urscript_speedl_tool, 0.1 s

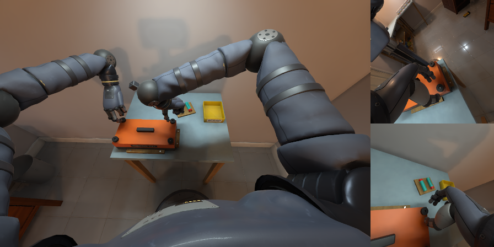R -61 442 354, -4 100 -7, 56 8 83, 40, tips 15 19 125, 23 74 126, 6 74 125, -10 40 66, -22 39 60. L -305 442 362, -1 100 8, -7 -8 99, 40, tips 14 -19 125, 23 -75 126, 6 -74 125, -10 -40 66, -22 -39 60. Base. Head -14 55. Camera 564, 0 82 57, 100 0 0

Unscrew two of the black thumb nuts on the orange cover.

speedl(in_tool([0.000, 0.000, 0.000, 0.00, 0.00, 0.00]), a=5) # right
rq_move(148) # right
set_thumb([0.000, 0.000, 0.000]) # right
set_index([0.000, 0.000, 0.000]) # right
set_middle([0.000, 0.000, 0.000]) # right
set_ring([0.000, 0.000, 0.000]) # right
set_little([0.000, 0.000, 0.000]) # right
speedl(in_tool([0.000, 0.000, 0.000, 0.00, 0.00, 0.00]), a=5) # left
rq_move(147) # left
set_thumb([0.000, 0.000, 0.000]) # left
set_index([0.000, 0.000, 0.000]) # left
set_middle([0.000, 0.000, 0.000]) # left
set_ring([0.000, 0.000, 0.000]) # left
set_little([0.000, 0.000, 0.000]) # left
set_base([0.000, 0.000, 0.00])
set_head([0.00, 0.00])
